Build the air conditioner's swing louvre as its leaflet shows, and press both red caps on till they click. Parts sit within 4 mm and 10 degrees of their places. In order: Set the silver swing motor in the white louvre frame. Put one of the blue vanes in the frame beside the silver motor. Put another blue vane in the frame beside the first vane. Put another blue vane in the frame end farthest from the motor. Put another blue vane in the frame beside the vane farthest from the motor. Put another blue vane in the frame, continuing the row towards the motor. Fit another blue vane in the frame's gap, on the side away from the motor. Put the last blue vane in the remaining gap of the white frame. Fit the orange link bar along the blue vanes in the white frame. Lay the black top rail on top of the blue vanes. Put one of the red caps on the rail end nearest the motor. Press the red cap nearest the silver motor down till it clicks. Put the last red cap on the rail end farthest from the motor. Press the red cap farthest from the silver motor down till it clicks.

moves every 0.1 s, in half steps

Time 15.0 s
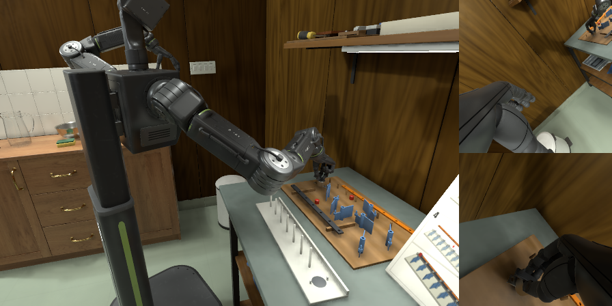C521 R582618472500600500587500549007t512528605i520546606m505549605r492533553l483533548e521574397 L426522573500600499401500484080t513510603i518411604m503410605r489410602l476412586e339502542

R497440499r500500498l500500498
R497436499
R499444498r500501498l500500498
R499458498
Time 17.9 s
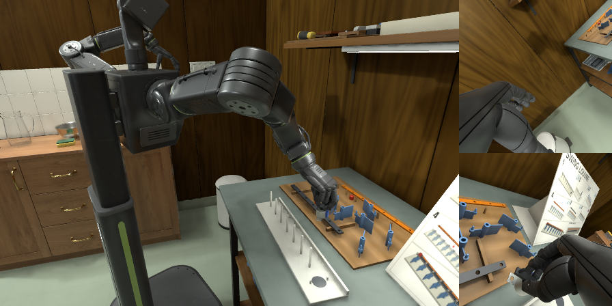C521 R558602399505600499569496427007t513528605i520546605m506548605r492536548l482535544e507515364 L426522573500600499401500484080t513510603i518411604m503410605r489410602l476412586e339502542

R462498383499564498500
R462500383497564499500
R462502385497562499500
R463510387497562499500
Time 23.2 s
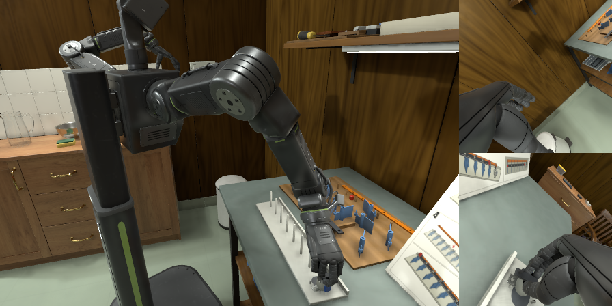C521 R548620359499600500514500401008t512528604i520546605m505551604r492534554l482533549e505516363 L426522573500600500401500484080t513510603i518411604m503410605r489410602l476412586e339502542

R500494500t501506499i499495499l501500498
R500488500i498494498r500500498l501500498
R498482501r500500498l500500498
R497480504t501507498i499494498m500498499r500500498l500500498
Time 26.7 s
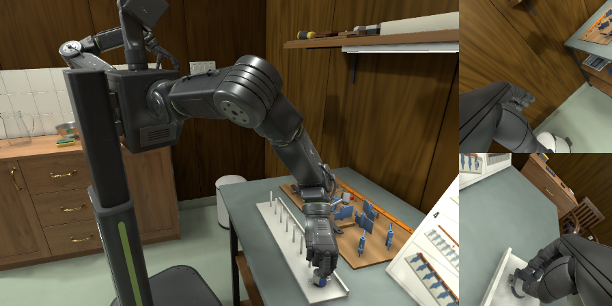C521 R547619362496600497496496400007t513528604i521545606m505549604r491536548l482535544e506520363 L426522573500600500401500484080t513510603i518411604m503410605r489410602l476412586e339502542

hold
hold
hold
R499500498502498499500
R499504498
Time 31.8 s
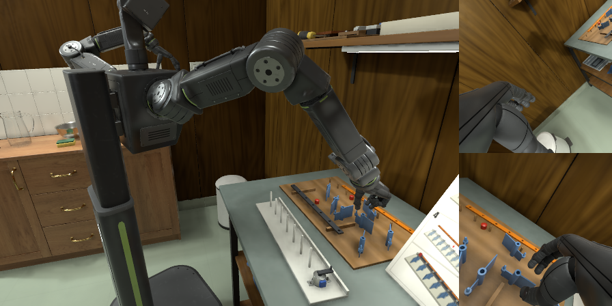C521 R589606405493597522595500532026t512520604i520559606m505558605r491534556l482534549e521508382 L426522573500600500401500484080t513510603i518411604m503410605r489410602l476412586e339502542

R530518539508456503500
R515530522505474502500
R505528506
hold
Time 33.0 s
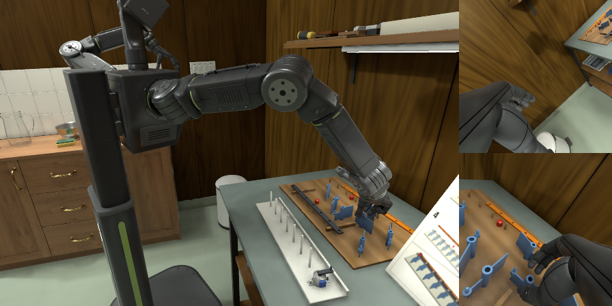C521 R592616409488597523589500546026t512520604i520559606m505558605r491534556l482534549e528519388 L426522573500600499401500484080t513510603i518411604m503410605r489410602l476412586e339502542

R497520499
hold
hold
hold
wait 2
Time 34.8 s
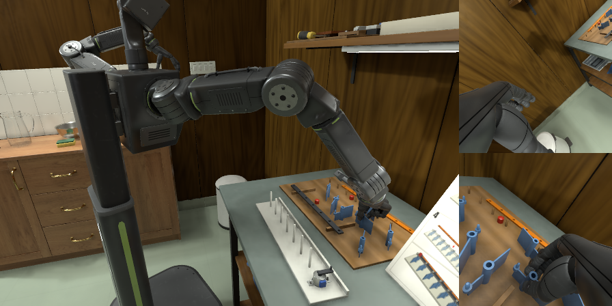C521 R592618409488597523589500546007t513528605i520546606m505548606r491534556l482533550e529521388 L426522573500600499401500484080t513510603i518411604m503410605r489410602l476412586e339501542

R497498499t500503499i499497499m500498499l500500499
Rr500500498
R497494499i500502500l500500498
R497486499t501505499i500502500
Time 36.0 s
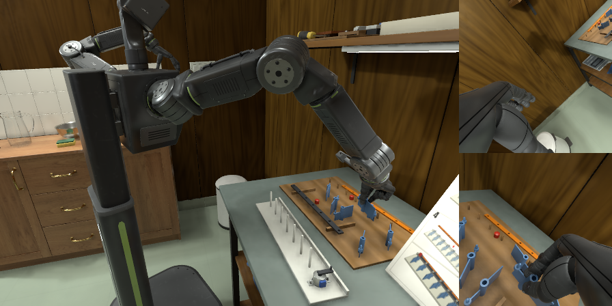C521 R592604409488597523589500546006t512527605i519543606m505547605r492534553l482534547e526510388 L426522573500600499401500484080t513510603i518411604m503410605r489410602l476412586e339501542

hold
hold
hold
R486488489500504500500
R469478477500512500500
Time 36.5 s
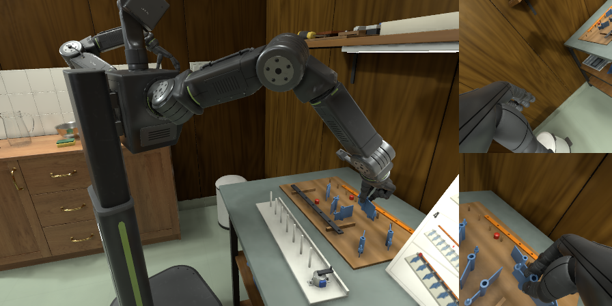C521 R592603409488597523589500546006t512527605i519543606m505547605r492534553l482534547e525509388 L426522573500600499401500484080t513510603i518411604m503410605r489410602l476412586e339502542

R450474462498530501500
R435480453496546502500
R427488444495560503500
R421496442495568503500
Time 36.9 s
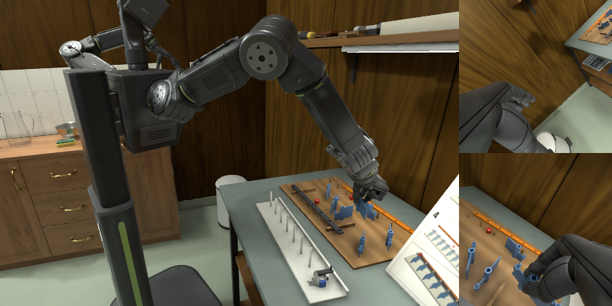C521 R583599401494597524597500525006t512527605i519543606m505547605r492534553l482534547e516501379 L426522573500600499401500484080t513510603i518411604m503410605r489410602l476412586e339502542

R418500444494572505500
R415504448495572509500e392532401
R416506450497574508500e412524432
R418504449497576508500e430508456
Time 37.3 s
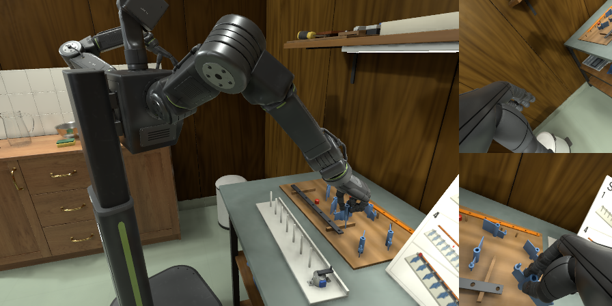C521 R570599392500597523598504483006t512527605i519543606m505547605r492534553l482534547e498505362 L426522573500600499401500484080t513510603i518411604m503410605r489410602l476412586e339502542

R420502445496576506500e445496473
R419500443496578506500
R420500441497578508500
R420500441497576508500
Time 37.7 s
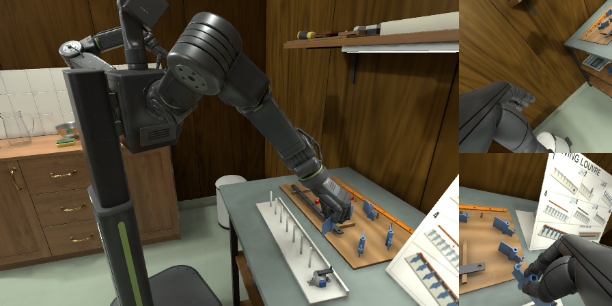C521 R557599383507598520581506442006t512527605i519543606m505547605r492534553l482534547e489504358 L426522573500600499401500484080t513510603i518411604m503410605r489410602l476412586e339501542

R427500446497570508500
R435500453497562508500
R451508463499548507500
R467516474500532504500
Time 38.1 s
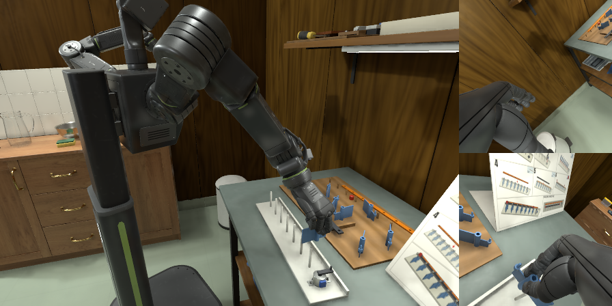C521 R546600374509598516555509417006t512527605i519543606m505547605r492534553l482534547e485501358 L426522573500600500401500484080t513510603i518411604m503410605r489410602l476412586e339501542

R481516485499518503500
hold
R497504499
hold
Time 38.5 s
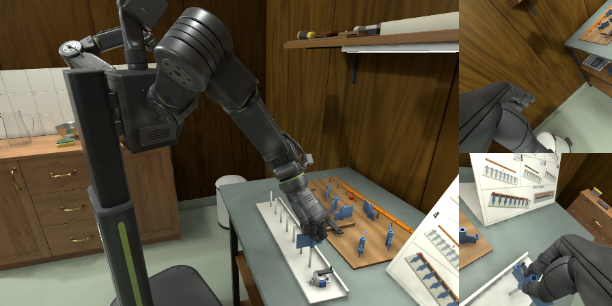C521 R544602372510598515548509413006t512527605i519543606m505547605r492534553l482534547e485502358 L426522573500600500401500484080t513510603i518411604m503410605r489410602l476412586e339501542

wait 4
R500500500
hold
hold
R499502503498502501500
R499502503497502504500
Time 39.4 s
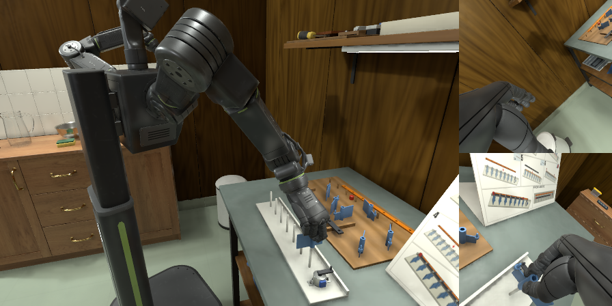C521 R544602373509598515548509413006t512527605i519543606m505547605r492534553l482534547e486503358 L426522573500600500401500484080t513510603i518411604m503410605r489410602l476412586e339501542

R500504504
R499504503
R498506501
R499508498
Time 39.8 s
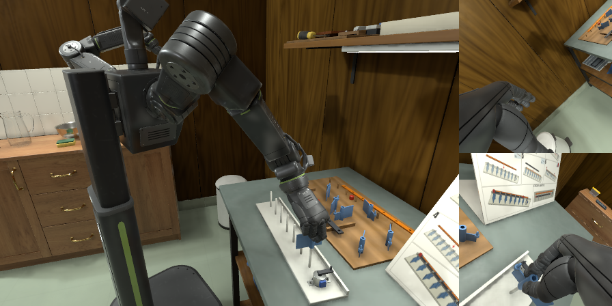C521 R544603373508599514547509412006t512527605i519543606m505547605r492534553l482534547e487503358 L426522573500600500401500484080t513510603i518411604m503410605r489410602l476412586e339501542

R499510498
R500512500
hold
hold
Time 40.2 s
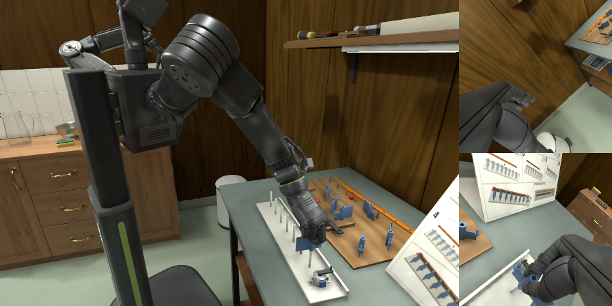C521 R544605373508599514547509412006t512527605i519543606m505547605r492534553l482534547e488505357 L426522573500600500401500484080t513510603i518411604m503410605r489410602l476412586e339501542

hold
hold
R498506501
R498514501
R500526500502498499500
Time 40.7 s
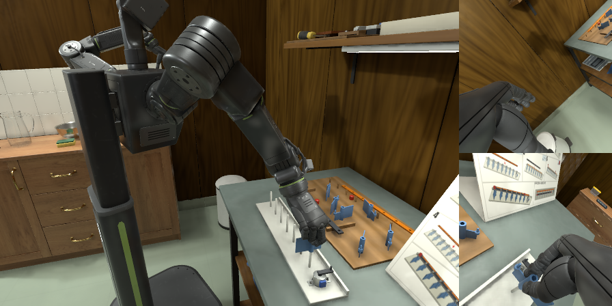C521 R544606373508599514547509412006t512527605i519543606m505547605r492534553l482534547e488505357 L426522573500600500401500484080t513510603i518411604m503410605r489410602l476412586e339501542

R499534498
R497540499
R498540501
R498540501
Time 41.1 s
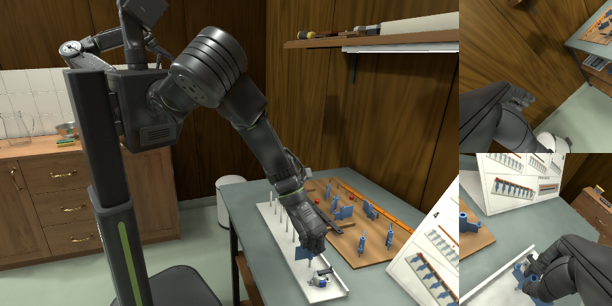C521 R544612373508599515548509413006t512527605i519543606m505547605r492534553l482534547e491509357 L426522573500600500401500484080t513510603i518411604m503410605r489410602l476412586e339501542

R500536500
R498530501
R500520500
hold
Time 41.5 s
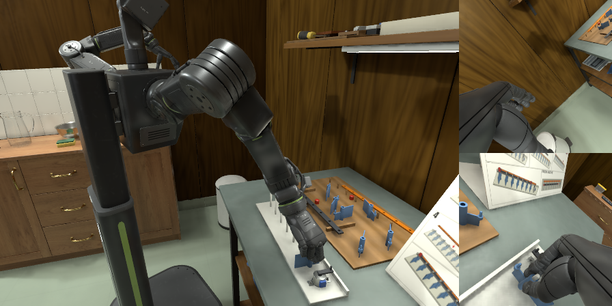C521 R544618373508599515548509413006t512527605i519543606m505547605r492534553l482534547e494513357 L426522573500600500401500484080t513510603i518411604m503410605r489410602l476412586e339501542

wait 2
Rt501504499
Rt500501500i500501500m500499500
Rt500499500m500501500
Rt500499500i500502501m500502500
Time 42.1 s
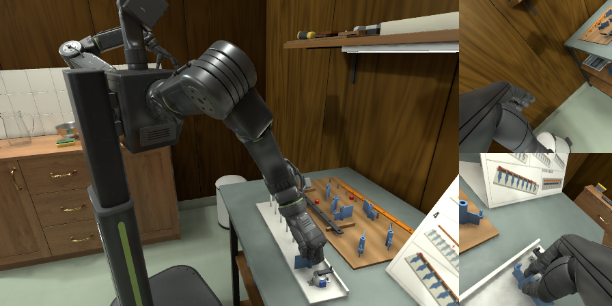C521 R544618373508599515548509413007t512526605i519543606m505547605r492534553l482534547e494514357 L426522573500600500401500484080t513510603i518411604m503410605r489410602l476412586e339501542

Rt500498500i500503501m500503500
Rt500498500i500504501m500503500
Rt500495500i500508500m500505500
Rt501492499i499516500m500509500r500500501l500500501
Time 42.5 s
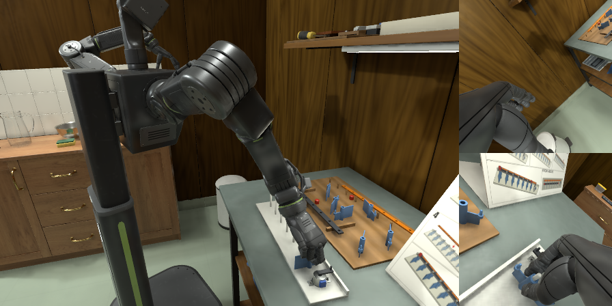C521 R544618373508599515548509413012t511524605i519546607m505551605r492534553l482534547e494514357 L426522573500600500401500484080t513510603i518411604m503410605r489410602l476412586e339501542

Rt501495500i500512499r500500502
Rt501499500i501508499l500500501
Ri501502499l500500501
hold
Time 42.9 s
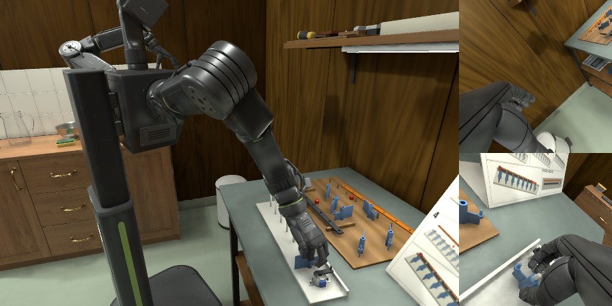C521 R544618373508599515548509413027t513520605i519559605m505559605r492534555l482534549e494514357 L426522573500600500401500484080t513510603i518411604m503410605r489410602l476412586e339501542

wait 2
R498480501
R499458503499498498500
R505436506500488500500
R511428514498474501500
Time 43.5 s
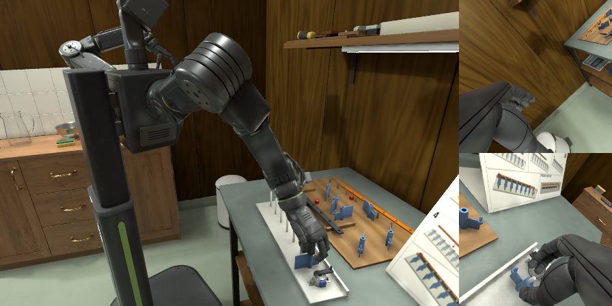C521 R544614373509599515548509413027t513520605i519559605m505559605r492534555l482534549e492510357 L426522573500600500401500484080t513510603i518411604m503410605r489410602l476412586e339501542

R522444527495452504500
R529466537492434506500
R537488544490422507500
R538496546489418505500
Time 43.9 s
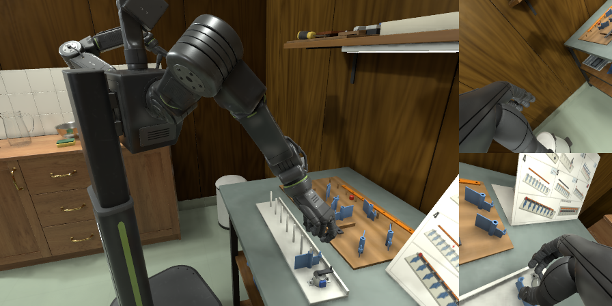C521 R548606379501599512574508434027t513520605i519559605m505559605r492534555l482534549e490505358 L426522573500600500401500484080t513510603i518411604m503410605r489410602l476412586e339501542

R539498548490416503500
R538498546489416501500
R536498547488416499500
R536498547488416499500
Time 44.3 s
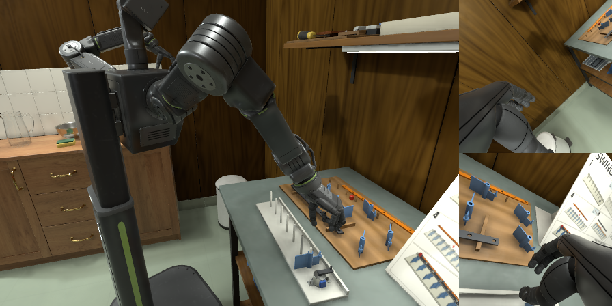C521 R555605386495600504597506476027t513520605i519559605m505559605r492534555l482534549e493504360 L426522573500600500401500484080t513510603i518411604m503410605r489410602l476412586e339501542

R536498547489416496500
R536498547489416496500
R534500548490416494500
R534500548490416494500
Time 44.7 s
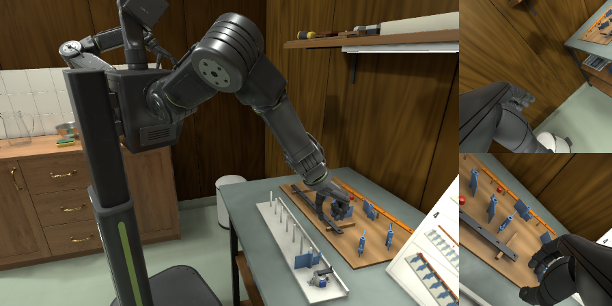C521 R560605393496600496598505518027t513520605i519559605m505559605r492534555l482534549e499504363 L426522573500600500401500484080t513510603i518411604m503410605r489410602l476412586e339501542

R534500548492416493500
R534498548491416491500
R534498548493416490500
R533498546495416489500
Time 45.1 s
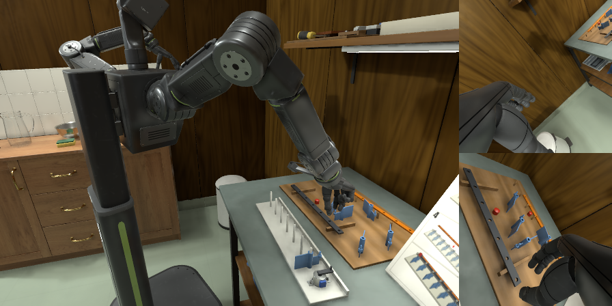C521 R567605402505599489575503566027t513520605i519559605m505559605r492534555l482534549e507502370 L426522573500600500401500484080t513510603i518411604m503410605r489410602l476412586e339501542

R532500544495416489500
R532500544497418488500
R532500543498418487500e536534520
R532498543501418488500e535542517
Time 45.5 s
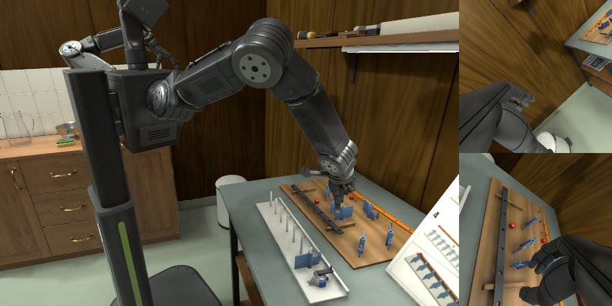C521 R573605409516598492535502594027t513520605i519559605m505559605r492534555l482534549e515505376 L426522573500600500401500484080t513510603i518411604m503410605r489410602l476412586e339501542

R532498540501418488500e535546517
R532498538501422488500
R527502534502430490500
R523506529503440492500
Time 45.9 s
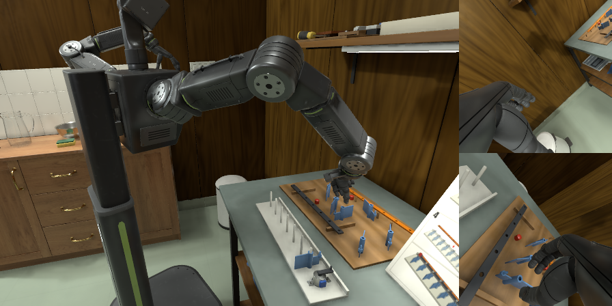C521 R578605416523597500494501600027t513520605i519559605m505559605r492534555l482534549e521513379 L426522573500600500401500484080t513510603i518411604m503410605r489410602l476412586e339501542

R516518519504460494500
R508528512503478496500
R502524504
R498514501
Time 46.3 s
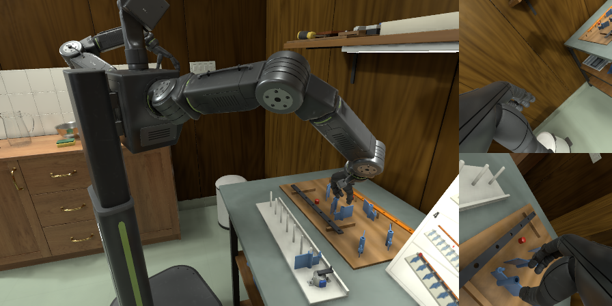C521 R581609419525597507471500596027t513520605i519559605m505559605r492534555l482534549e525519382 L426522573500600500401500484080t513510603i518411604m503410605r489410602l476412586e339501542

hold
hold
hold
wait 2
R497496499
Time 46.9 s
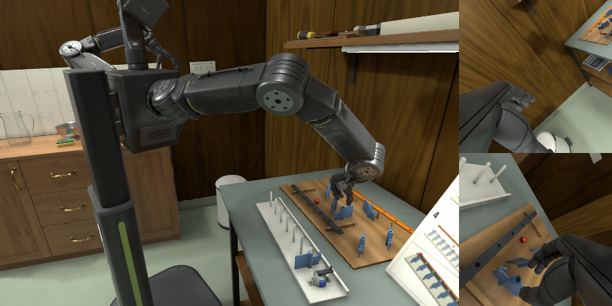C521 R581610419525597508471500596027t513520605i519559605m505559605r492534555l482534549e525519382 L426522573500600499401500484080t513510603i518411604m503410605r489410602l476412586e339501542

hold
hold
hold
R497512499
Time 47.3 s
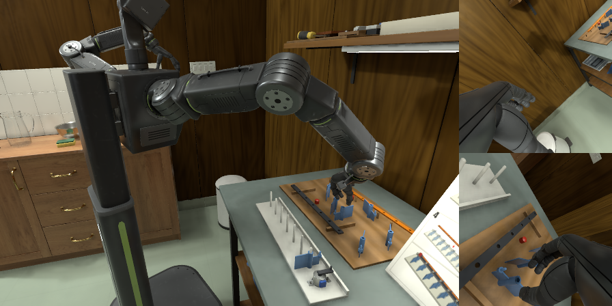C521 R581609419525597508471500596027t513520605i519559605m505559605r492534555l482534549e525519382 L426522573500600499401500484080t513510603i518411604m503410605r489410602l476412586e339501542

R497526499500498500500
R497536499
R496536497
R499528498
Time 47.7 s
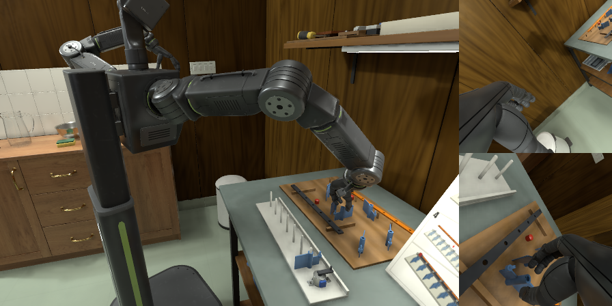C521 R581615419525597508470500596027t513520605i519559605m505559605r492534555l482534549e526522383 L426522573500600499401500484080t513510603i518411604m503410605r489410602l476412586e339501542

R497520499
R497510499
R497504499
hold
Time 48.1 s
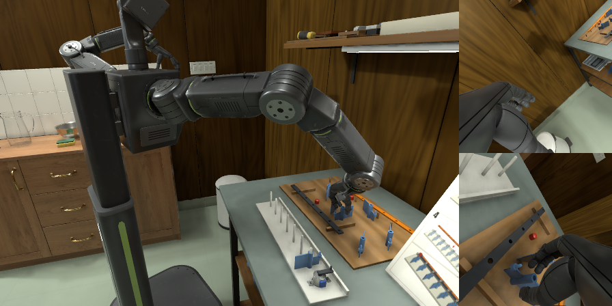C521 R581617419525597508471500596027t513520605i519559605m505559605r492534555l482534549e527524384 L426522573500600499401500484080t513510603i518411604m503410605r489410602l476412586e339501542

hold
Rt500504500i500497500m500497500l501499501
Rt500507500i500495500m500495500
Rm500495500
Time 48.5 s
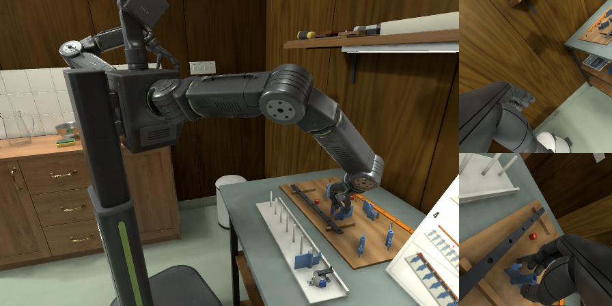C521 R581617419525597508471500596021t513523605i519556605m505556605r492534555l482533550e527524384 L426522573500600499401500484080t513510603i518411604m503410605r489410602l476412586e339501542

Rt500506500i500495500m500495500
Rt500506500i500495500m500495500
Rt500506500i500495500m500495500
Rt500506500i500495500m500495500
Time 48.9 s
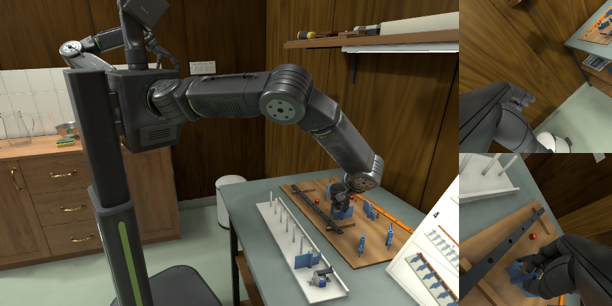C521 R581617419525597508471500596008t513530605i520550606m505550606r492534555l482533550e527524384 L426522573500600499401500484080t513510603i518411604m503410605r489410602l476412586e339501542

Rt500501500i500495500m500499500
Rt500504499i500498500m500498499
Rt500506498i500499499m500497498r500500499l500500499
Rt500507498i500500499l500500498
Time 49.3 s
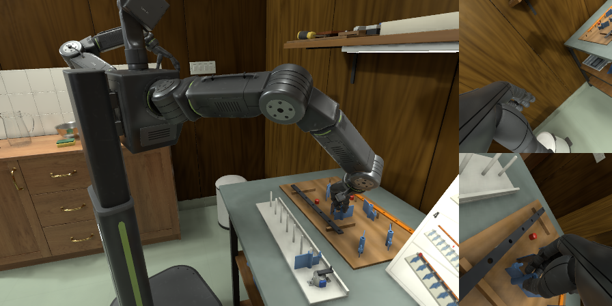C521 R581617419525597508471500596006t513531605i520548606m505550606r492534555l482533550e527524384 L426522573500600499401500484080t513510603i518411604m503410605r489410602l476412586e339501542

R499490498t500506498r500500498
R497480499m500497499
R497466499
R497452499
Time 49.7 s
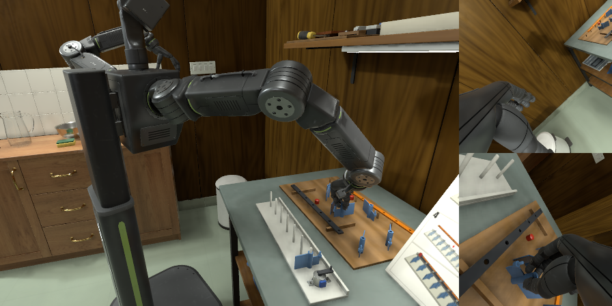C521 R581614419525596508471500596006t513531605i520549605m505550606r492534553l482533548e526523383 L426522573500600499401500484080t513510603i518411604m503410605r489410602l476412586e339501542

R498442501
R498438501498500501500
R498446501
R497458499
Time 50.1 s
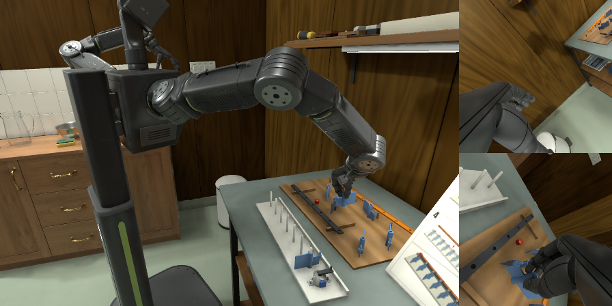C521 R581605419525597507471500596006t513531605i520549605m505550606r492534553l482533548e524516382 L426522573500600499401500484080t513510603i518411604m503410605r489410602l476412586e339501542

R497474499
hold
hold
hold
hold
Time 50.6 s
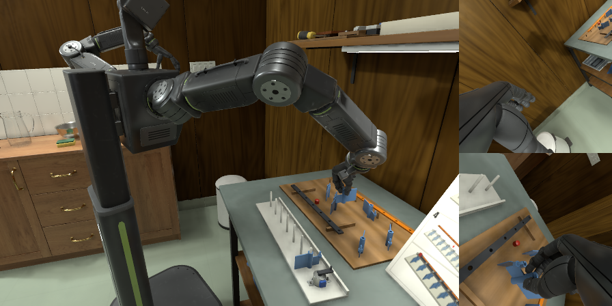C521 R581602419525597507471500596006t513531605i520549605m505550606r492534553l482533548e523514381 L426522573500600499401500484080t513510603i518411604m503410605r489410602l476412586e339501542

R491484486500506500500
R487472473500514500500
R487462455502532499500
R494460441502550499500
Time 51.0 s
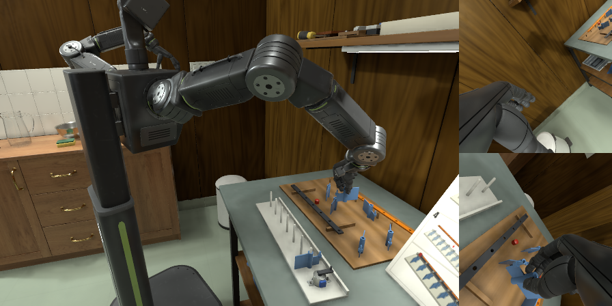C521 R580598414526597505481500598006t513531605i520549605m505550606r492534553l482533548e520511378 L426522573500600499401500484080t513510603i518411604m503410605r489410602l476412586e339502542

R502460430500566500500
R509462422501574502500
R513462421501580502500
R515464420500580500500
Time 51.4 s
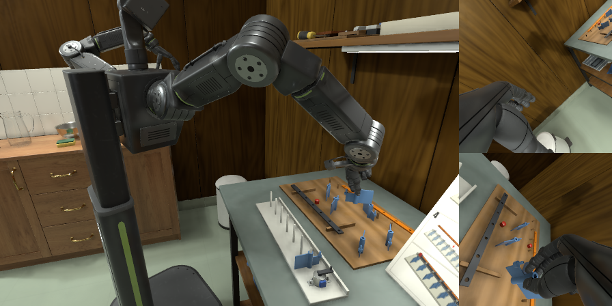C521 R581592401525597495524499597006t513531605i520549605m505550606r492534553l482533548e512504374 L426522573500600499401500484080t513510603i518411604m503410605r489410602l476412586e339501542

R515464420500582500500
R515462420500582500500
R515462420500582500500
R514464422500582500500
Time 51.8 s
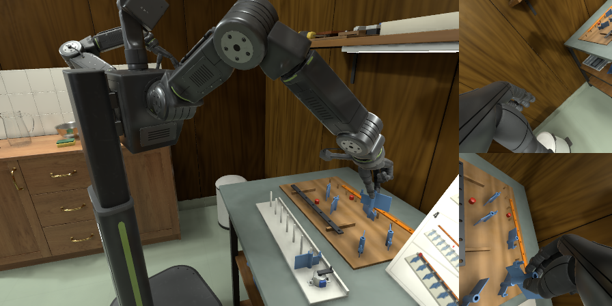C521 R584586387519597485566499576006t513531605i520549605m505550606r492534553l482533548e507496374 L426522573500600500401500484080t513510603i518411604m503410605r489410602l476412586e339501542

R506468429500584500500
R498474436500586500500
R483484451497588499500
R469494464497590499500
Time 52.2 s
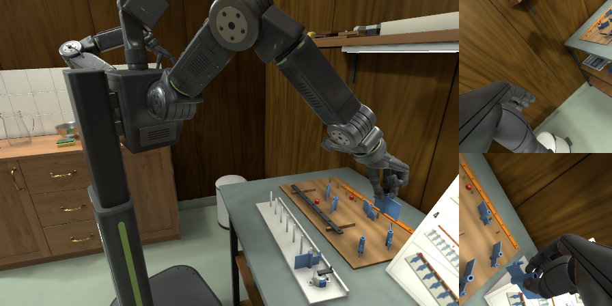C521 R583582377510597478594498535006t513531605i520549605m505550606r492534553l482533548e505488378 L426522573500600500401500484080t513510603i518411604m503410605r489410602l476412586e339501542

R454506482498590501500
R441518497500588500500t500504499i499498499r500500499l500501499
R431526509500586500500
R425532519498582501500
